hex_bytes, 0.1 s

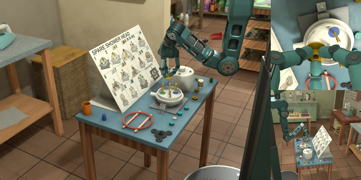R 139 620 1288, 0 100 1, 30 1 -95, 12, tips 0 -14 152, 12 7 152, -13 8 152. Base. Camera 766, -1 48 88, 100 2 0

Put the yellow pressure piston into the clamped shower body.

7F28817F47FE80481CFFF800800800800800800800800800800800800
